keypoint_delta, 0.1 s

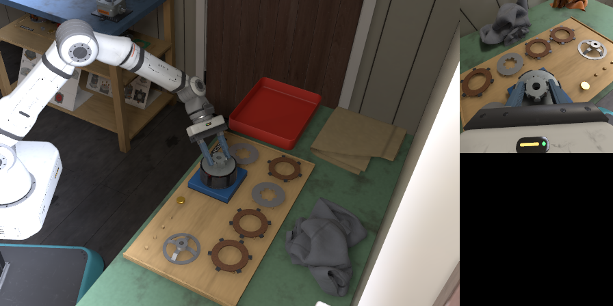R 20 1075 1127, 40 68 -62, -84 1 -54, 50. Base. Camera 1188, 3 68 73, 100 -5 0

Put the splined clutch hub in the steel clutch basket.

R500506500497501498504501503
